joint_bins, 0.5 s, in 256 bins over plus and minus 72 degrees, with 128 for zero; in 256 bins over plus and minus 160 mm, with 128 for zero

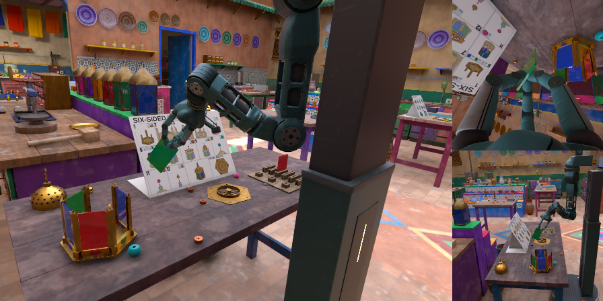R joints -52 -8 134 -47 -107 -73, 354 186 241, 47 33 -82, -44 89 11, 1, tips 0 -12 152, 6 4 152, -6 3 151. Torso joints 799. Base. Camera -350 598 466, 70 -65 -29, -66 -75 6

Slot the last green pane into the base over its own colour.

118 140 123 125 127 95 0 128 128 128 128 128 128 128 128 128 128 128 128 128
